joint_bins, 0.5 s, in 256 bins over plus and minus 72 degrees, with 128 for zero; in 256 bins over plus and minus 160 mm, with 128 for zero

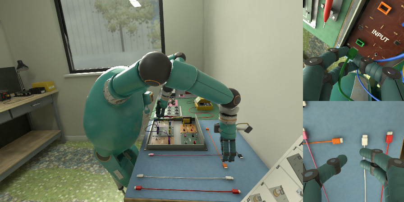R joints 124 80 -122 98 -70 62 -56, 499 -350 89, 0 1 -100, -3 -100 -1, 21, tips 0 -19 146, 12 18 147, -12 18 146. L joints 121 48 -108 140 -73 67 40, 201 142 69, -33 25 -91, 38 -85 -37, 0, tips 0 7 143, 12 -15 148, -12 4 141. Torso joints 436. Base. Camera 305 -937 501, -13 95 -28, 99 11 -8

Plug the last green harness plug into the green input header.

117 125 129 118 128 121 120 41 128 128 128 128 128 128 128 128 128 128 128 128 128 128 128 128 0 128 128 128 128 128 128 128 128 128 128 128 128 128
